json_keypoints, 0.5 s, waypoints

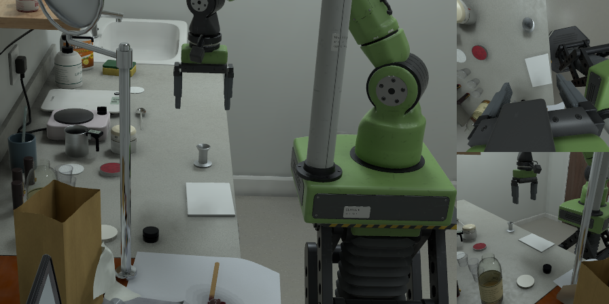R 158 378 205, 0 0 -100, 0 -100 0, 94. Camera -1376 409 774, 91 -5 -41, -4 -100 5
{"arm": {"points": [158.6, 378.7, 324.6, 158.1, 435.2, 204.3, 158.3, 321.2, 204.8]}}

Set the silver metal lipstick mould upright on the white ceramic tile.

{"arm": {"points": [272.8, 379.4, 238.9, 272.8, 436.3, 118.8, 272.8, 322.3, 118.9]}}
